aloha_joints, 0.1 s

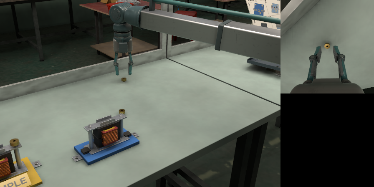R joints 35 93 261 265 0 -93 -130, 854 -567 846, 0 0 -100, -100 -8 0, 37. Torso joints 528. Base. Camera 789 571 1303, 0 -90 -44, -100 0 0
[0.615, 1.627, 0.261, 0.265, 0.003, -1.629, -2.267, 0.38, 0.528, 0.000, 0.000, 0.000]

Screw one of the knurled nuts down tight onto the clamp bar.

[0.614, 1.618, 0.261, 0.265, 0.002, -1.620, -2.266, 0.38, 0.528, 0.000, 0.000, 0.000]
